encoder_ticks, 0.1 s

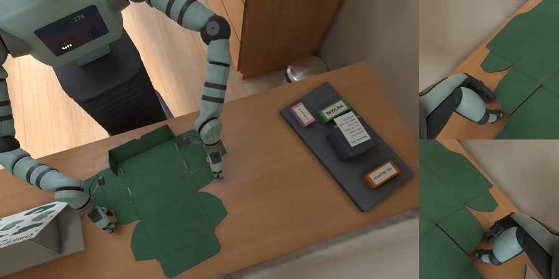R joints 42 38 -33 85 51 -74 62, 599 -218 13, 0 8 -100, 100 -3 0, 24, tips 13 21 104, 17 57 106, 3 57 105. L joints 81 46 -98 73 66 -35 74, 632 174 13, -1 -8 -100, -99 14 -1, 24, tips 13 -21 105, 17 -57 105, 3 -58 105. Torso joints 249. Base. Camera 842 67 983, -31 15 -94, 51 86 -3
2525,2479,1669,3010,2629,1203,2752,24,13,21,104,17,57,106,3,57,105,2965,2570,937,2883,2797,1649,2886,24,13,-21,105,17,-57,105,3,-58,105,249,0,0,2048

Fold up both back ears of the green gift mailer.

2493,2476,1678,3051,2571,1243,2778,25,13,21,104,17,58,106,4,58,106,2932,2605,971,2927,2682,1667,2964,24,13,-21,105,18,-58,105,3,-58,105,249,0,0,2048
